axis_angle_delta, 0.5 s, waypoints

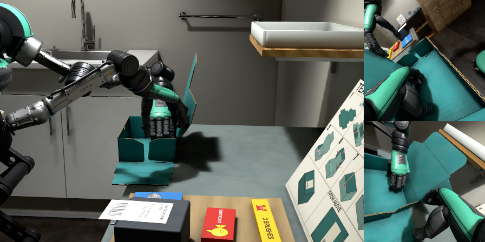R 584 -160 916, 9 9 -99, 75 65 13, 80, tips 15 -1 124, 21 95 126, 4 94 126, -12 93 122, -27 94 107. L 563 26 817, 1 -1 -100, 2 100 0, 58, tips 15 -10 124, 21 -83 125, 4 -84 125, -13 -84 121, -27 -84 111. Base. Camera 620 -1309 1245, 1 97 -26, 100 -1 1

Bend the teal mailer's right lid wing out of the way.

right position: 1.2 -0.1 -0.2; rotation: 0.03 0.00 1.00 4.7; gripper: 9.0; thumb: 0.0 -0.5 0.0; index: 0.0 0.4 0.0; middle: 0.0 0.7 0.0; ring: 0.0 1.5 -0.2; little: -0.1 0.6 -0.3
left position: 0.0 0.2 -1.7; rotation: 0.77 0.63 0.02 1.4; gripper: 5.5; thumb: 0.1 -0.5 0.0; index: -0.1 0.4 0.0; middle: 0.0 -0.5 0.2; ring: 0.0 -0.1 0.0; little: -0.1 -0.3 -0.1
base: 0.0 0.0 0.0
